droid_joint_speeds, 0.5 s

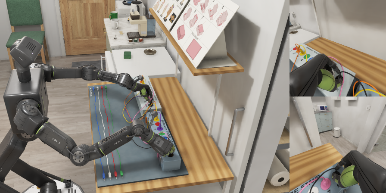R joints 57 33 -18 67 24 -71 65, 708 -396 117, 45 35 -82, 61 -79 0, 3, tips 17 35 124, 15 61 126, 6 45 62, -10 43 56, -22 42 51. L joints 80 12 -71 67 30 -80 116, 708 52 120, 44 -36 -82, -62 -78 1, 6, tips 15 -32 124, 15 -61 126, 6 -45 72, -10 -40 66, -21 -39 60. Torso joints 417. Base. Camera 342 -1471 1148, 18 82 -54, 98 -20 2

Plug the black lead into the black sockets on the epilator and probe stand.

[0.01, 0.00, 0.00, 0.00, 0.00, -0.01, -0.01, 0.96, -0.002, -0.003, 0.002, 0.000, 0.000, 0.000, 0.000, -0.002, 0.016, 0.001, -0.006, 0.014, 0.001, -0.005, 0.012, 0.01, 0.00, 0.01, 0.00, 0.00, -0.01, -0.01, 0.94, 0.000, 0.000, 0.000, 0.000, 0.000, 0.000, 0.000, 0.002, 0.004, 0.000, 0.000, 0.000, 0.000, 0.000, 0.000, 0.000, 0.000, 0.000, 0.000]
